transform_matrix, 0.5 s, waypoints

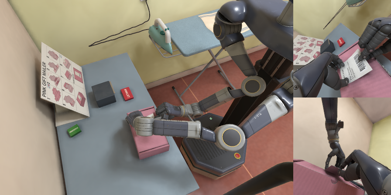R 530 -45 105, 94 -9 -34, 33 -15 93, 0, tips 15 39 124, 17 51 125, 6 44 68, -10 42 60, -22 41 54. L 616 -50 93, 5 -1 -100, 1 100 -1, 40, tips 15 -20 124, 21 -74 125, 4 -75 125, -13 -75 122, -27 -77 109. Base. Camera 724 384 954, -20 -55 -81, -92 38 -3
right matrix: 0.132 0.326 0.936 0.530 0.985 -0.149 -0.088 -0.045 0.111 0.934 -0.340 0.105; gripper: 0.000; thumb: 0.015 0.039 0.124; index: 0.017 0.051 0.125; middle: 0.006 0.044 0.068; ring: -0.010 0.042 0.060; little: -0.022 0.041 0.054
left matrix: -0.999 0.009 0.053 0.616 0.008 1.000 -0.014 -0.050 -0.053 -0.013 -0.998 0.093; gripper: 0.040; thumb: 0.015 -0.020 0.124; index: 0.021 -0.074 0.125; middle: 0.004 -0.075 0.125; ring: -0.013 -0.075 0.122; little: -0.027 -0.077 0.109
base: 0.000 0.000 0.000

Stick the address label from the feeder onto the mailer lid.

right matrix: 0.132 0.325 0.936 0.530 0.985 -0.148 -0.088 -0.044 0.110 0.934 -0.340 0.105; thumb: 0.015 0.037 0.125; little: -0.021 0.041 0.054
left matrix: -0.998 0.009 0.057 0.616 0.008 1.000 -0.015 -0.050 -0.057 -0.015 -0.998 0.080; thumb: 0.015 -0.019 0.124; little: -0.028 -0.077 0.109
